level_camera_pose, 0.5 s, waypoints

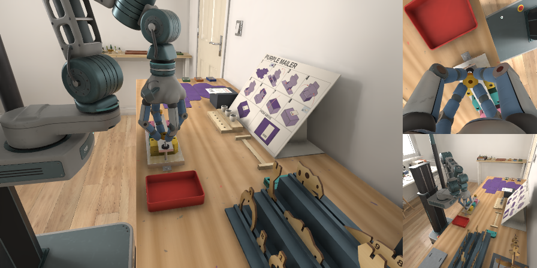R -86 281 543, 0 100 0, -56 0 83, 23, tips 0 -20 157, 22 0 157, 0 22 157, -20 0 157. Base. Camera 1186, 2 46 89, 100 -5 0
R479570386500600500444500583023t500500500i500500500m500500500r500500500 B500500500

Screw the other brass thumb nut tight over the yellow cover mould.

R479572386500600500444500583008t500509496i486500493m500486493r514500493 B499500500
